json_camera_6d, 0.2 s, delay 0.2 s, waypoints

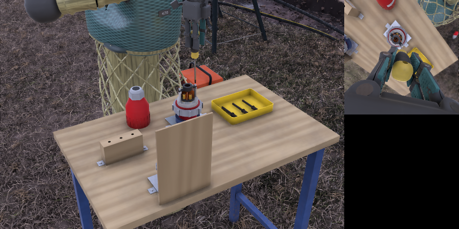R 80 -255 1467, 2 83 55, 53 -48 70, 31. Base. Camera 913, -2 -84 -54
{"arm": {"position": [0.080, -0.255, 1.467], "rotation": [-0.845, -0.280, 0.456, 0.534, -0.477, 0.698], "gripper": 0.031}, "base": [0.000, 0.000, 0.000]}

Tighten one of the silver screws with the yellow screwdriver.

{"arm": {"position": [0.080, -0.247, 1.472], "rotation": [-0.841, -0.284, 0.461, 0.541, -0.473, 0.695], "gripper": 0.022}, "base": [0.000, 0.000, 0.000]}
